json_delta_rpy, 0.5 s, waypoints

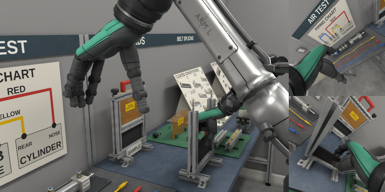R 404 -50 105, 10 1 -100, 100 0 10, 16, tips 15 31 124, 24 63 126, 6 62 125, -10 41 63, -22 39 57. L 381 460 359, 0 0 -100, -100 0 0, 96, tips 15 12 123, 21 -106 124, 4 -106 125, -13 -107 122, -28 -104 102. Base. Camera 105 806 465, 51 -83 -21, -85 -52 -2

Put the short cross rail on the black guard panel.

{"right": {"position": {"x": 1.5, "y": -8.9, "z": 178.0}, "rotation": {"roll": 0.0, "pitch": -0.3, "yaw": 0.0}, "grip": 0.38, "thumb": {"thumb_x": 0.0, "thumb_y": -10.3, "thumb_z": 0.0}, "index": {"index_x": 0.0, "index_y": 9.2, "index_z": -0.6}, "middle": {"middle_x": 0.0, "middle_y": 10.2, "middle_z": 0.0}, "ring": {"ring_x": 0.0, "ring_y": 0.1, "ring_z": 2.8}, "little": {"little_x": 0.0, "little_y": 0.0, "little_z": 1.6}}, "left": {"position": {"x": 0.0, "y": 0.1, "z": 0.0}}, "base": {"forward": 0.0, "left": 0.1, "turn_left": 0.0}}
